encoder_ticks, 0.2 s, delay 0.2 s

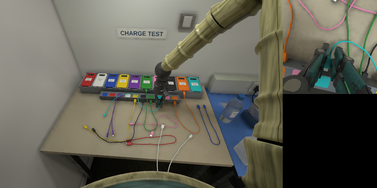R joints 130 22 16 111 -46 -37 51, 665 -236 853, -11 3 -99, 27 96 -1, 14. Torso joints 644. Base. Camera 131 -17 1495, 70 -14 -70, -19 -98 0
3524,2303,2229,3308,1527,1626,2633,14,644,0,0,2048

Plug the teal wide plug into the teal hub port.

3509,2300,2227,3296,1524,1635,2632,0,644,0,0,2048
